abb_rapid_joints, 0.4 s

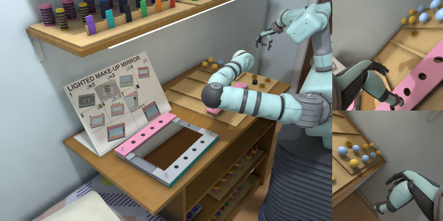R joints 62 136 -45 123 120 -48 41, 467 -427 137, 0 1 -100, 100 -9 0, 34, tips 15 6 105, 18 73 105, 4 32 88. L joints 108 50 -68 121 98 -112 124, 518 28 77, 0 1 -100, -99 12 0, 69, tips 13 2 105, 18 -80 105, 3 -80 105. Torso joints 95. Base. Camera 84 1130 754, 47 -68 -56, -84 -54 -5
T_ROB_R: MoveAbsJ [62.3,136.1,-45.1,123.4,120.1,-48.2,40.9], vmax, fine, tool0;
T_ROB_R: g_MoveTo 33.8;
T_ROB_R: Set_thumb [14.9,5.9,104.5];
T_ROB_R: Set_index [17.6,73.0,105.3];
T_ROB_R: Set_middle [4.4,31.7,88.4];
T_ROB_L: MoveAbsJ [107.8,49.6,-68.0,120.9,98.2,-112.1,123.8], vmax, fine, tool0;
T_ROB_L: g_MoveTo 69.2;
T_ROB_L: Set_thumb [12.8,1.9,104.5];
T_ROB_L: Set_index [17.8,-79.6,105.3];
T_ROB_L: Set_middle [3.4,-80.1,105.4];
Set_torso [95.5];
Set_base [0.0,0.0,0.0];

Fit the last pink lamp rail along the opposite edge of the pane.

T_ROB_R: MoveAbsJ [62.3,136.1,-45.0,123.5,120.1,-48.2,40.9], vmax, fine, tool0;
T_ROB_R: Set_thumb [15.0,6.0,104.5];
T_ROB_R: Set_index [17.4,72.2,105.4];
T_ROB_R: Set_middle [4.6,31.4,88.5];
T_ROB_L: MoveAbsJ [111.9,43.3,-71.9,121.0,99.8,-114.4,133.4], vmax, fine, tool0;
T_ROB_L: g_MoveTo 69.1;
T_ROB_L: Set_thumb [12.9,1.9,104.5];
T_ROB_L: Set_middle [3.4,-80.6,105.4];
Set_base [0.0,0.1,0.0];
